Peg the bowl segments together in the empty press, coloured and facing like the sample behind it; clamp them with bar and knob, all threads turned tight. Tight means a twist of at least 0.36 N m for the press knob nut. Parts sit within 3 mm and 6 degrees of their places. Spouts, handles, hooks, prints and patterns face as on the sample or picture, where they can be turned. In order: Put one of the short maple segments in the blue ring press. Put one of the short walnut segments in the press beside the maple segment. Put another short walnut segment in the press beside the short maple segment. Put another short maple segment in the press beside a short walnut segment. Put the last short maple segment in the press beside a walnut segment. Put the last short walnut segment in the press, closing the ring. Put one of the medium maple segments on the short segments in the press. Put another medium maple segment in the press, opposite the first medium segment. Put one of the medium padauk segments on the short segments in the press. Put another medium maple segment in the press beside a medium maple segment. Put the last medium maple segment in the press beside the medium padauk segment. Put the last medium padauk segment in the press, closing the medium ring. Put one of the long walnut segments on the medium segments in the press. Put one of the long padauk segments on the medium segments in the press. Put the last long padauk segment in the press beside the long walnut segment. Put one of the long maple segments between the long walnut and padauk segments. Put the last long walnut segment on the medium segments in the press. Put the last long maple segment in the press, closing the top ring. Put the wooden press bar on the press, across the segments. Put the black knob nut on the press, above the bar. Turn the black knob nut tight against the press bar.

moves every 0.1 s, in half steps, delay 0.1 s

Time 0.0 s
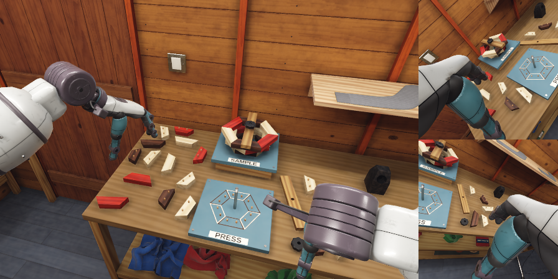C537 R560632333500600500563500578119t521486652i530630654m506630655e643578255 L446621409500600500437500422119t521514652i530370654m506370654e362602305

hold
Li499500500m500502500
Li497500500m500524498
Li494500500m500554482
Li493500499m502566454
Lm503547449
Lm502520464
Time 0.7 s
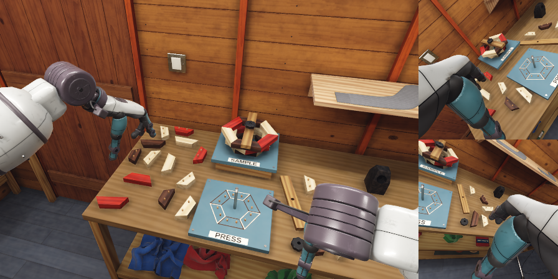C537 R560632333500600500563500578119t521486652i530630654m506630655e643578255 L446621409500600500437500422089t521514652i523373654m507436622e362602305

hold
Lm500502492
Lm500500494
Ri499500500m500498500
Ri497500500m500476498
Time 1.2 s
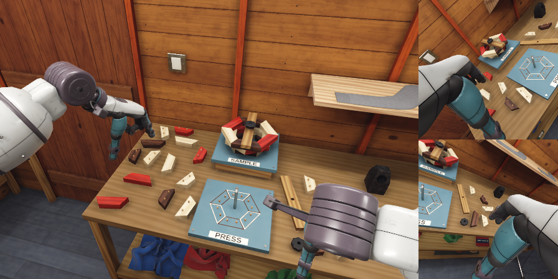C537 R560632333500600500563500578119t521486652i530630654m506630655e643578255 L446621409500600500437500422083t521514652i522374654m508446594e362602305

Ri494500500m501446482
Ri493500499m502434454
Rm502453449
Rm502480464
hold
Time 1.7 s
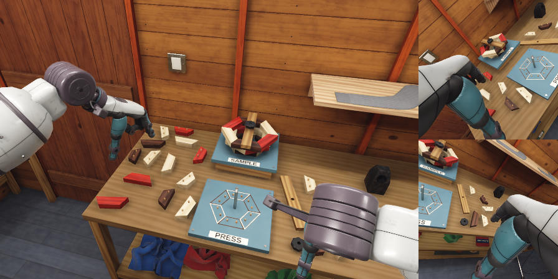C537 R560632333500600500563500578085t521486652i522626654m508557606e643578255 L446621409500600500437500422083t521514652i522374654m508445593e362602305

Rm500498492
Rm500500494
R500496500 L500496500
R500486500e506510511 L500486500e498492502
R498472498e507508518 L498472498e496482501
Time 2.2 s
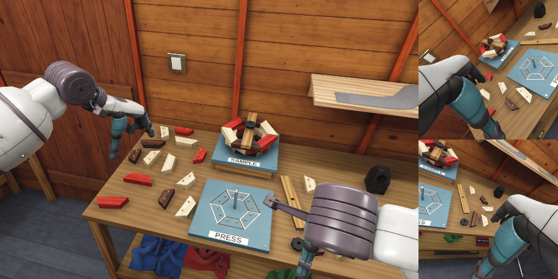C537 R560631333500600500563500578083t521486652i522625654m508555593e643578255 L446621409500600500437500422083t521514652i522374654m508445593e362602305

R498460500e503494515 L498460498e495474503
R498452500500500498500e500484510 L500452498502500498500e497470506
R498448498e499478506 L498448500e497468506
R498454498e500476502 L498452500e497468507
R500458500500500500500e498472500 L498458500e497466506
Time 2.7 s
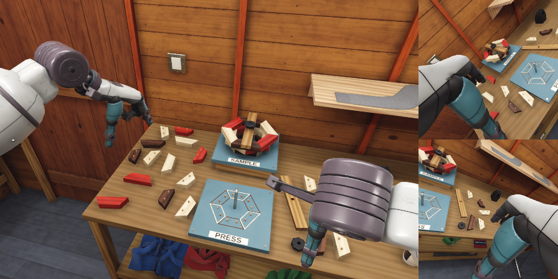C537 R560619332501600500563499578083t521486652i522625654m508555593e643575258 L446608409501600501437501422083t521514652i522374654m508445593e361595306

R500462500e498468498 L500462500e495468503
R498460500502500500500e497466495 L500460498e495466505
R498456500e495462493 L500456498e495464505
R498456498e494462491 L498456498e493464505
R498456498e494460491 L498456498e493464505
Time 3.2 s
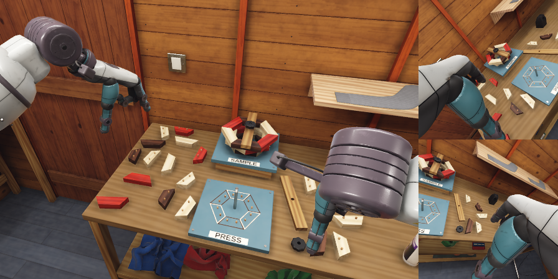C537 R559607332501600501563499578083t521486652i522625654m508555593e642566257 L445597409501600501437501422083t521514652i522374654m508445593e360586308

R500454500e492458488 L498454498502500498500e493464505
R500458500500500498500e490458486 L500458500e493466505
R500462500e491462484 L500462500e493468507
R500462500e491464482 L500460500e493470513
R500458500e488462477 L500458502e493470515
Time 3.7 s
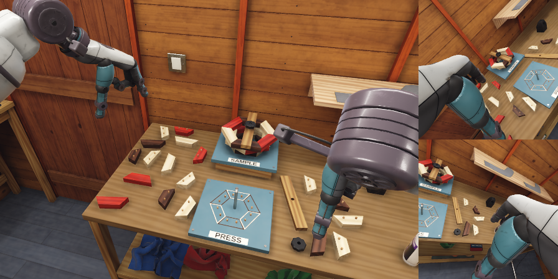C537 R559595332502600501563498578083t521486652i522625654m508555593e640555254 L445585408502600502437502422083t521514652i522374654m508445593e358576310

R502468500500500502500e489466473 L502466502500500502500e495474517
R504482503498500502500e489476473 L504482503498500502500e496480520
R505498505498500502500 L507496505498500502500e501492518
R505506507 L505504507498500502500e504494511
R505512505 L503510505
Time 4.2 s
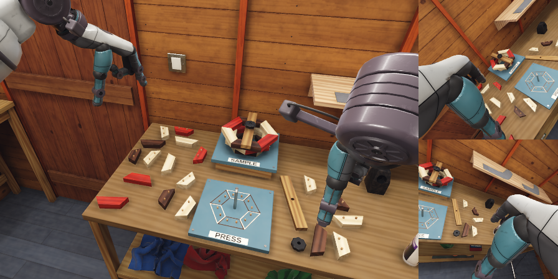C537 R559590332501600500563500578083t521486652i522625654m508555593e637547247 L446579409500600500437500422083t521514652i522374654m508445593e357570314

R502494502502500500500
L498490498
hold
R496496497500500500500
B500502500
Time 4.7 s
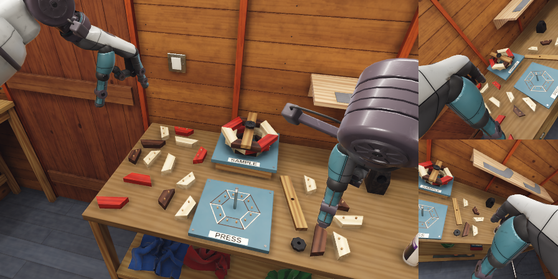C537 R560590333500600500563500578083t521486652i522625654m508555593e638549248 L446579409500600500437500422083t521514652i522375654m508445593e357570315

B501505500
R500498502 B502509500
B502512500
B503514500
B503517500
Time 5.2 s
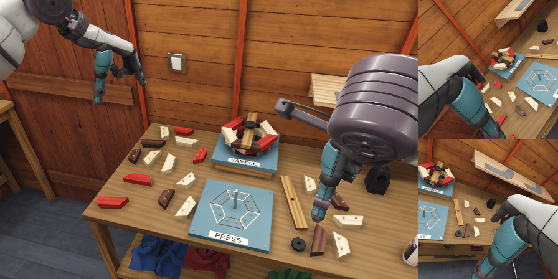C537 R557590336500600500563501578083t521486652i522625654m508555593e635549250 L444579413500600500437500422083t521514652i522375654m508445593e355570317

B504520500
B505522500
B505524501
B505527501
B506530500
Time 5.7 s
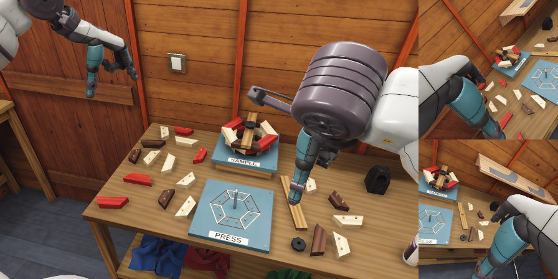C537 R550590345500600500563501578083t521486652i522625654m508555593e628549259 L436579422500600500437500422083t521514652i522375654m508445593e348570326

B506532500
B506533500
B507534500
B507536500
B507537500
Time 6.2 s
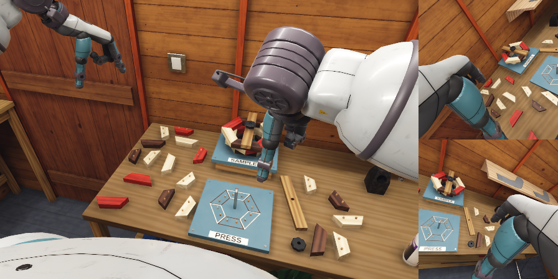C537 R537590359500600500563500578083t521486652i522625654m508555593e617549273 L424579436500600500437500422083t521514652i522375654m508445593e336570339

B507538500
B508539501
B508539501
B508539500
B508539500
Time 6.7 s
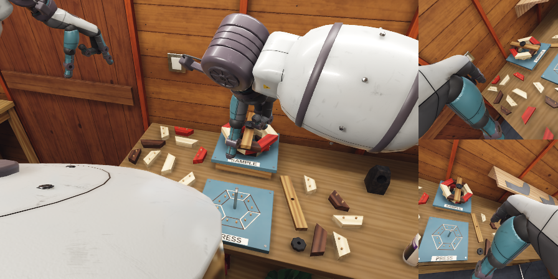C537 R523590376500600500563500578083t521486652i522625654m508555593e603548290 L409579452500600500438500422083t521514652i522375654m508445593e322570355

B508540500
B507539500
B507538500
B507537501
B507536501
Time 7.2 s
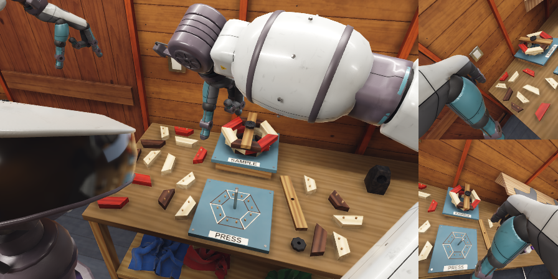C537 R509590392500600500563500578083t521486652i522625654m508555593e589549306 L395579469500600500438500422083t521514652i522375654m508445593e308570372

B507535500
B507533500
B506531500
B506529500
B505527500
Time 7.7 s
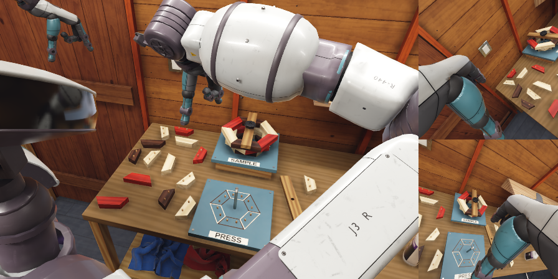C537 R497590407500600499563501578083t521486652i522625654m508555593e577549321 L383580483500600500438500422083t521514652i522375654m508445593e296570386

B505525500
B505523500
B504520500
B503517500
B503514500
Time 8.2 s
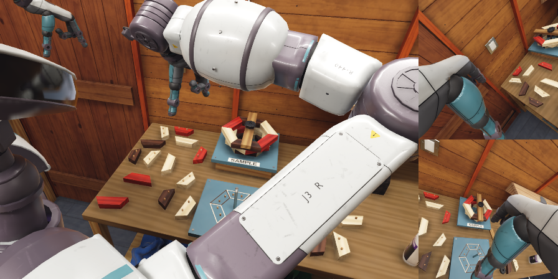C537 R489590417500600499563500578083t521486652i522625654m508555593e568548331 L375580493500600500438500422083t521514652i522375654m508445593e287570397

B502512500
B501509500
B501505500
hold
hold
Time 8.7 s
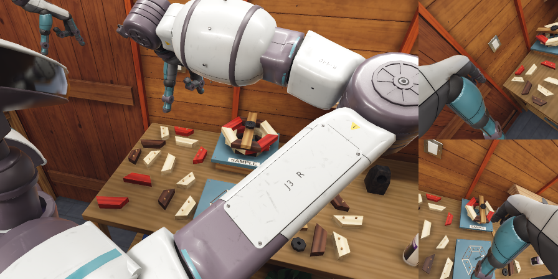C537 R486590420500600499563500578083t521486652i522625654m508555593e564548336 L371580496500600500438500422083t521514652i522375654m508445593e284570401

hold
hold
hold
hold
hold
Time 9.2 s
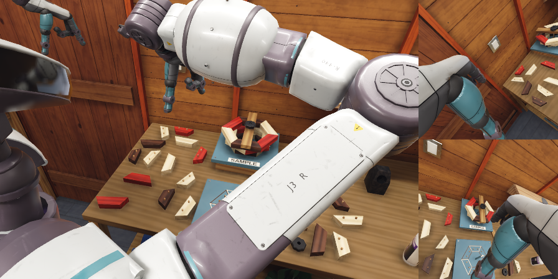C537 R486590420500600500563500578083t521486652i522625654m508555593e564548335 L372579496500600500438500422083t521514652i522375654m508445593e284570401

hold
hold
hold
hold
R496502501500500502500
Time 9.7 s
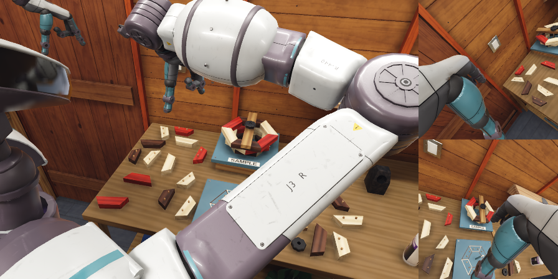C537 R486590420500600500563500578083t521486652i522625654m508555593e564548336 L372579496500600500438500422083t521514652i522375654m508445593e284570401

R491506502499500506500e502502500
R489510504500502512500e502504498
R485512505499502516500e505506497
R481514504498504520500e505506497
R475518505497504524500e507510497
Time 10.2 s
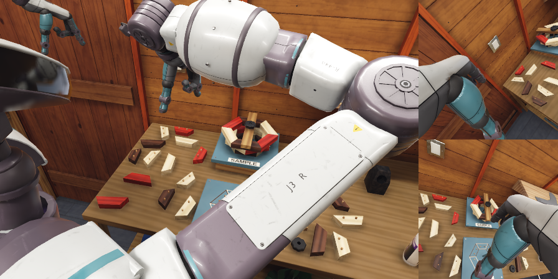C537 R483592421490600499563507577083t521486652i522625654m508555593e565549335 L372579496500600500438500422083t521514652i522375654m508445593e284570401

R470518507499506528500e507512497
R466518508498508532500e509512496
R464520509497508536500e509516496
R462516509494510540500e511518494
R459510511494514544500e509516494
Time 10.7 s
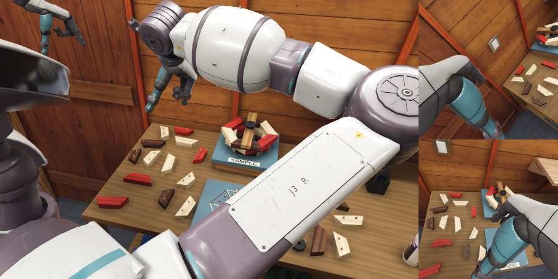C537 R472597423462593498563527572083t521486652i522625654m508555593e566552335 L372579496500600500438500422083t521514652i522375654m508445593e284570401

R455508512493518549500e512520492
R455502514492520553500e514522490
R456496516489522555500e514522490
R457490520487526559500e514524492
R461480525486530562500e514524490
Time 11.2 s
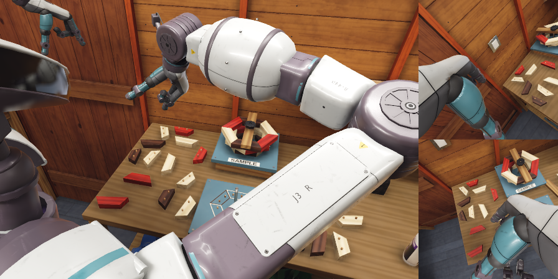C537 R458597427424565502554561557083t521486652i522625654m508555593e569557333 L372579496500600500438500422083t521514652i522375654m508445593e284570401

R466474528483532568500e516530489
R470468529478534571500e516534491
R472462529474536574500e516538493
R474460530467538579500e515546497
R476458528459538584500e515554499
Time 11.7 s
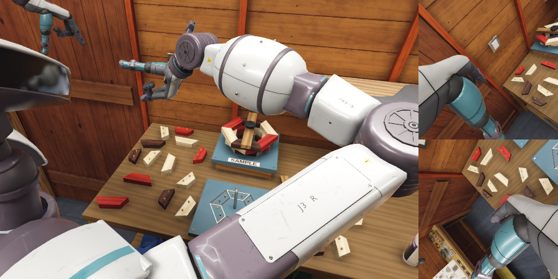C537 R448586436403509524516594529083t521486652i522625654m508555593e573565331 L372579496500600500438500422083t521514652i522375654m508445593e284570401

R485456526452538589500e513562498
R497458528448536592500e513568498
R512466533443536593500e513572498
R526478535440534592500
R535488539438532592500
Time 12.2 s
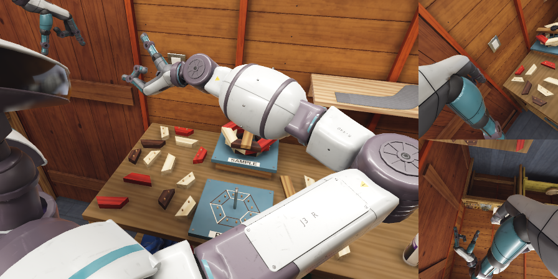C537 R448573446435459565441580491083t521486652i522625654m508555593e576580331 L372579496500600500438500422083t521514652i522375654m508445593e284570401

R541502542436532590500
R539518542437530586500
R535530539440528580500
R532544537440528578500e494536511
R530554532441530574500
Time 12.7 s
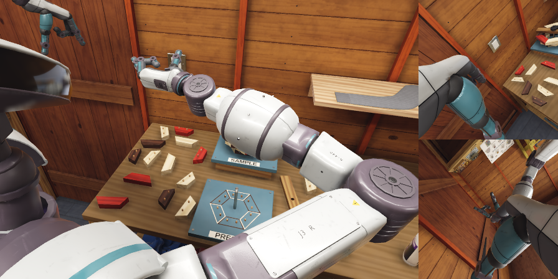C537 R461578459489478597401504489083t521486652i522625654m508555593e576594332 L372579496500600500438500422083t521514652i522375654m508445593e284570401

R530564526443530573500e491526513
R531576518444532571500e491530513
R530584512446534567500e491528513
R528588503449534564500e491524513
R525594495449536562500e491522513
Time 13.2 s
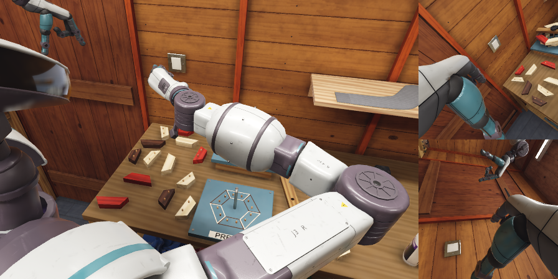C537 R471600464515532593422446531083t521486652i522625654m508555593e574601335 L372579496500600500438500422083t521514652i522375654m508445593e284570401

R525596486452538558500e491520513
R522594480455540553500e492518511
R520594471456540549500e490518512
R517592465459540543500e490516512
R514590458460540537500e491516513
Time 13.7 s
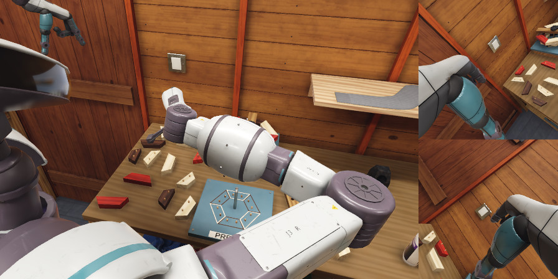C537 R477627458515575564473441576083t521486652i522625654m508555593e572607338 L372579496500600500438500422083t521514652i522375654m508445593e284570401

R513582454463540534500e490514512
R511576451466540528500e490514512
R512570449469538525500e490512510
R512564447470538521500e492512511
R512556447473536515500e492512511
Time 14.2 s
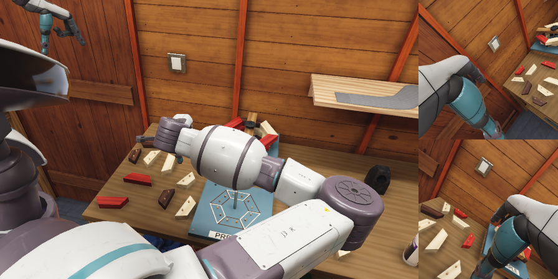C537 R480650444507594533519466592083t521486652i522625654m508555593e570612340 L372579496500600500438500422083t521514652i522375654m508445593e284570401

R512552449475532512500e492510509
R511546451478530510500e495510507
R513540454478528508500e495510507
R512534458480526506500e495510505
R511528463485524505500e495506505
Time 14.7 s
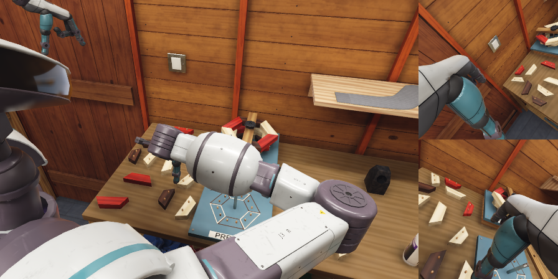C537 R484663429502599511548489587083t521486652i522625654m508555593e569616341 L372579496500600500438500422083t521514652i522375654m508445593e284570401

R510524469487520504500e495506503
R507520473487516502500e495506503
R506514479490512500500e495504503
R505510485494508499500e498502502
R503506493496506499500
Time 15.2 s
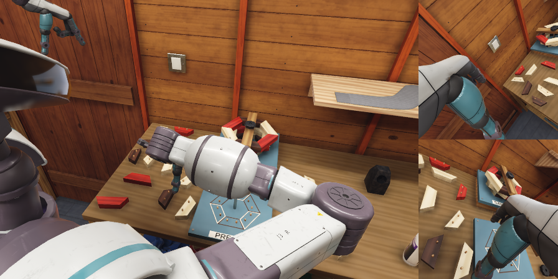C537 R486669421500600501561499579083t521486652i522625654m508555593e568618341 L372579496500600500438500422083t521514652i522375654m508445593e284570401

R501502496
hold
hold
R516496503502502502500t500501500i499499500 L506510501498504498500t500499500i499501500
R535494507504508503500t500504501i499495500 L514526503496510497500t500496501i499505500
R563500512505516505500t500507501i500493500 L526554503495516495500t500493501i500507500
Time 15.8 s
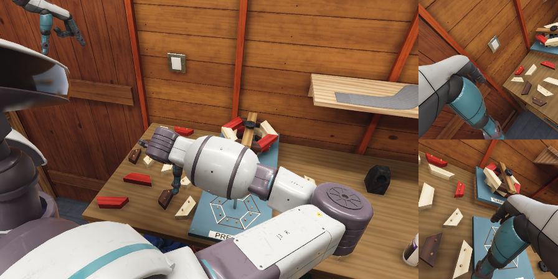C537 R487669420500600500563500577082t521487652i522624654m508555593e569618340 L372580496501600499437500423082t521513652i522376654m508445593e284571401

R588510519507520507500t500509501i500493499e533504443 L536576505493522493500t500491501i500507499
R604516520508524510500t500511501i500494499e535506433 L539594508491526492500t500489501i500506499
R610516521511526508500t500511500i500493499e532508431 L539600508491526492500t500489500i500507499
R610518521511526508500t500511500i500492500e525512435 L537600507491526492500t500489500i500508500
R608522521511526506500t500511500i500490500e521512441 L538602505489526492500t500489500i500510500
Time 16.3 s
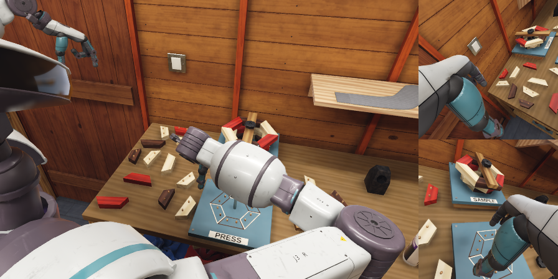C537 R510671425494600507577500564062t522501654i521612655m508555593e577620325 L382601497506600492422499437062t522499654i521388655m508445593e285575405

R608526519511526506500t500510500i500490500e516514446 L540604506489526492500t500490500i500510500
R610522521511526506500t500510500i500489500e513512452 L539602508489524492500t500490500i500511500
R608522521511526504500t500510500i500495500e510512457 L539602508489524494500t500490500i500505500
R606524520513526505500t500508500i500495500e507514463 L539604508489526496500t500492500i500505500
R608522521513528505500t500506499i501491499m500500499e506514469 L539604508489526496500t500494499i501509499m500500499
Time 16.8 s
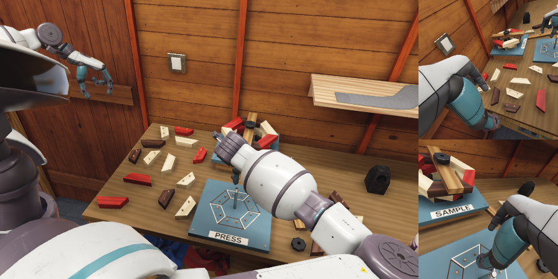C537 R540677431490598518590501543038t522517653i521597655m508555593e581623311 L392629498509598480409500458038t522483653i521403655m508445593e290584415

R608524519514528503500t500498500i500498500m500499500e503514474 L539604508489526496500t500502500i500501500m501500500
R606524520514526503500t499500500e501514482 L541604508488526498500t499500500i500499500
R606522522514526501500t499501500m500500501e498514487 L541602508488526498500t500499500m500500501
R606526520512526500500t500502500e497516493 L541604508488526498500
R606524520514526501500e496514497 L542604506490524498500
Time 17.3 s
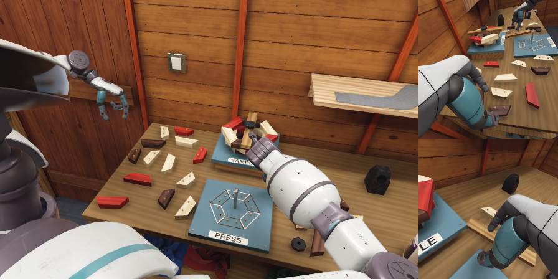C537 R570683436493595532598501519033t521521653i522594655m508554593e581627304 L403657499506594468402500482033t521479653i522406655m509446593e303599430

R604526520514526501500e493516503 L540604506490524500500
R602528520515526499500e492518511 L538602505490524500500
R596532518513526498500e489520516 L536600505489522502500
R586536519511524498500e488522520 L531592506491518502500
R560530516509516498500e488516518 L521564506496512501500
